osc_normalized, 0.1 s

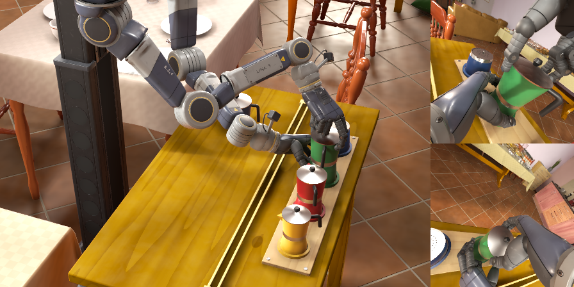R 586 -8 144, -1 -1 -100, 89 -45 0, 73, tips 17 5 124, 24 93 126, 5 93 125, -10 43 56, -22 42 51. L 584 -4 47, 82 -31 -48, -35 -94 0, 83, tips 15 2 124, 24 -95 126, 6 -96 125, -10 -40 65, -21 -39 59. Base. Camera 827 -1453 1159, -29 76 -59, 93 36 0

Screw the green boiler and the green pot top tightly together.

[0.003, -0.004, -0.002, 0.011, -0.007, 0.345, -0.20, 0.000, 0.000, 0.000, 0.000, 0.000, 0.000, 0.000, 0.000, 0.000, 0.000, 0.000, 0.000, 0.000, 0.000, 0.000, 0.000, 0.000, 0.000, 0.000, 0.000, 0.000, -0.73, 0.000, 0.000, 0.000, 0.000, 0.000, 0.000, 0.000, 0.000, 0.000, 0.000, 0.000, 0.000, 0.000, 0.000, 0.000, 0.000, 0.000, 0.000]
